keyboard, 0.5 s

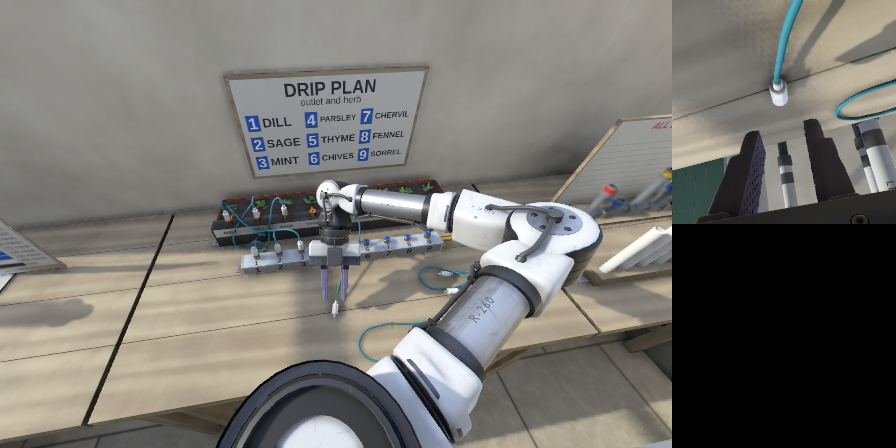R -3 518 273, 0 75 -66, 100 0 -1, 30. Base. Head -9 46. Camera 576, 0 72 69, 100 0 0

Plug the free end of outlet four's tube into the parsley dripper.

> d1 f39 s4 k3 e6
